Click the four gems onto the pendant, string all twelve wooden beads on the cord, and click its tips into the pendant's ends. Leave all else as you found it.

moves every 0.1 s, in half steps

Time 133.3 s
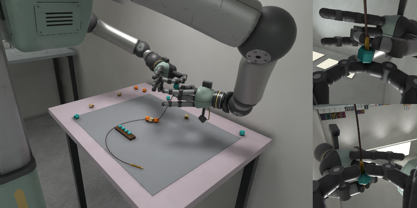C526 R518578445413500550450500413008t500484629i523585643m500510631r477579645e546515355 L520571444537508407592507537000t500510629i523410639m500495630r477407637e420527523

Rt500491500i500509494m500511500r500516491
Rt500495500i500513490r500515490
Ri500508494r500511492
Rr500505496
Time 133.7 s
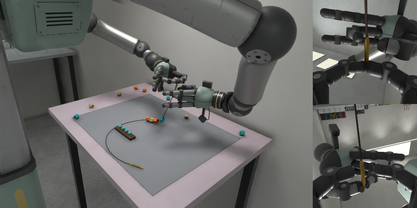C526 R518578445413500550450500413025t500477629i523596635m500520631r477597634e546515355 L520571444537508407592507537000t500510629i523412640m500495630r477409639e420527523

Rt500501500i500504497
Rt500501500i500504496r500504496
Ri500504496r500503497
Rt500501500i500504496m500499500 L497498500500500497500
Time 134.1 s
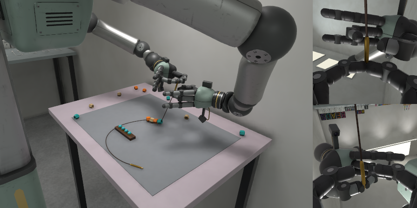C526 R518578445413500550450500413025t500478629i523598633m500520631r477600632e546515355 L520571444537508407592507537000t500510629i523412640m500495630r477409639e420527523

R494498505t500504500m500495499 L493496504486500488500
R488496511t500505500 L490496509469500477500
R487496509m500495500 L488498508471500477500t500498499
R493498504t500504500m500495500 L493496504m500504498
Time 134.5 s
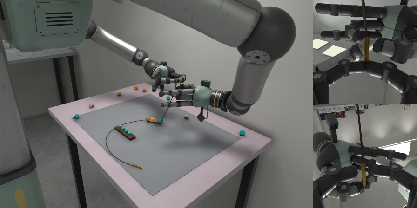C526 R517578447413500550450500413017t500482629i523598633m500516630r477600632e546516355 L519570446537489408593501537000t500510629i523412640m500495630r477409639e419534519

Rm500495500 L497496500497500497500m500503498
Rt500503500m500495500 L497498500
Rt500504500m500495500
Rt500504500m500495500
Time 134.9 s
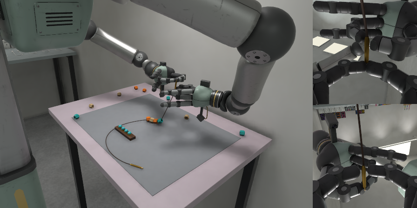C526 R517578447413500550450500413008t500485629i523598633m500510631r477600632e546516355 L519570446536488408593500537000t500510629i523412640m500495630r477409639e419535519

Rt500504500m500495500
Rt500505500m500495500
hold
Rt500501498m500498498
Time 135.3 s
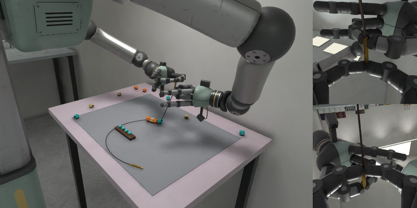C526 R517578447413500550450500413000t500489630i523598633m500506631r477600632e546516355 L519570446537488408593500537000t500510629i523412640m500495630r477409639e419535519

Rt500502497i500503498m500495496r500501499
Ri500499501m500494495r500497502
Rt500505497i500496503m500492496r500495504
Ri500494505m500492496r500495504 Lr500496497
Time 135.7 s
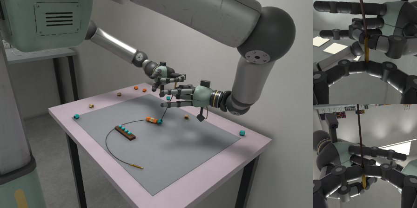C526 R517578447413500550450500413000t500488629i523597634m500506630r477594636e546516355 L519570446537488408593500537000t500510629i523412640m500495630r477409639e419535519

R497496500i500494505r500496503 Lt500499499m500502499r500498499
R497494500i500494504m500492495 L497494500t500501500m500499500r500500501
Rr500498502
Lt500501500
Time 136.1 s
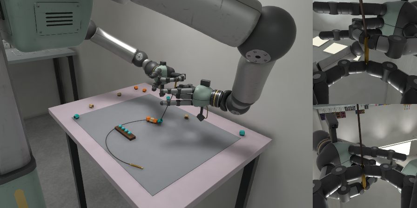C526 R517578447413500550450500413000t500488629i523587641m500505631r477590639e546515355 L519569446537488408593500537000t500511629i523412640m500495630r477409639e419534519

Lt500502500m500498500
Lt500504500i500495497m500495500r500495497
Lt500507500i500490493m500492500r500494495
Lt500509500i500489492m500489500r500494495
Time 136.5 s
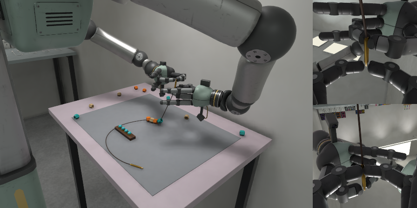C526 R517578447413500550450500413000t500488629i523584643m500505631r477588641e546515355 L519569446537488408593500537006t500514629i523408637m500490630r477407637e419535519

L494498505t500511501i500491493m500488500r500491493
L491500516t500511500i500494495m500489500
L484502533t500507500m500492500r500495496
L479504546i500498498r500498498
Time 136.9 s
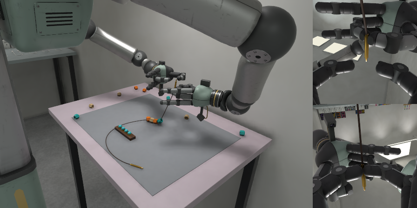C526 R517578447413500550450500413000t500488629i523584643m500505631r477588641e546515355 L517570450537488408593500537030t500525629i523399630m500477630r477399630e417534520

R491496508 L471510566503500503500t500501500
R482496519 L464518592507500507500r500499499
R470496530 L459524607515502519500r500497497
R463496539 L459526610527502533500r500497497
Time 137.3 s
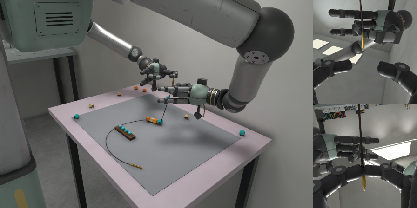C526 R513577450413500550450500413000t500488629i523584643m500505631r477588641e546516357 L510574468537496407593505537033t500526629i523398629m500475630r477399631e412527526

R462496542 L462528607536500543500
R463496539 L462528607541496549500
R467496532 L462526604545492553500r500497497
R475496526 L464526600551490557500
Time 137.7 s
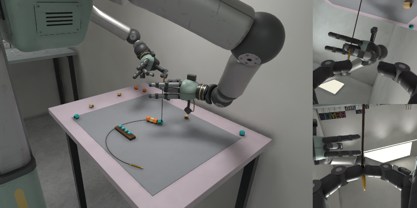C526 R506577459413500550450500413000t500488629i523584643m500505631r477588641e545518361 L502581492534536413586526544033t500526629i523398629m500475630r477400631e410508536

R485496516 L465528599554486557500
L466528603556480557500
L465530599557476554500
L465530599557476548500e543444494
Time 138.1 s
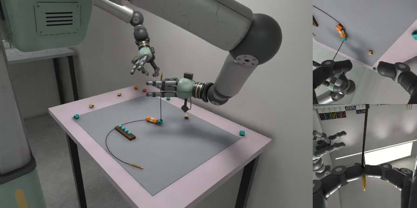C526 R504576462413500550450500413000t500488629i523584643m500505631r477588641e545519363 L494589515521578441564535569033t500526629i523398629m500475630r477400631e413492538

L465532599556474544500
L466532600553474538500
L468540590548476529500
L473550578543480524500
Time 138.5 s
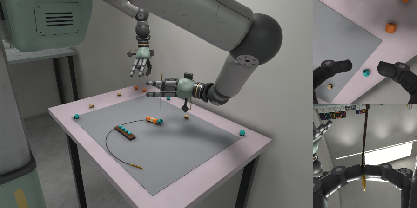C526 R504576461413500550450500413000t500488629i523584643m500505631r477588641e545519363 L487597538504597477540519590033t500526629i523398629m500475630r477400631e421486536

L482558551529486517500
L493558522516492509500
L497544503
L497520497503500500500
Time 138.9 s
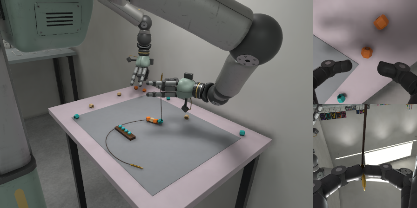C526 R504576462413500550450500413000t500488629i523584643m500505631r477588641e545519363 L484608546497600491532510594033t500526629i523398629m500475630r477400631e427492533

hold
hold
hold
hold
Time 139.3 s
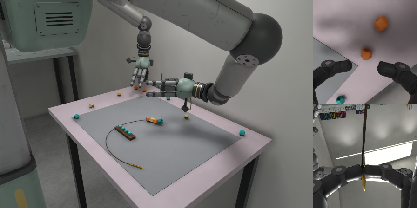C526 R504576461413500550450500413000t500488629i523584643m500505631r477588641e545519362 L484609546497600492532509594033t500526629i523398629m500475630r477400631e427493533

L500498497
hold
hold
L500506497r500498498
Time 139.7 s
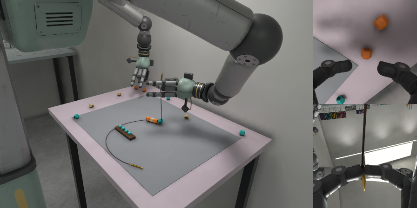C526 R504576461413500550450500413000t500488629i523584643m500505631r477588641e545519363 L484609545497600492532509594033t500526629i523398629m500475630r477400631e427493533

L505540493500508500500t500496500m500504500
L506572489500514500500t500495500m500505500e533562471
R499500499 L503564492501512499500
L500538497t500497500m500505500
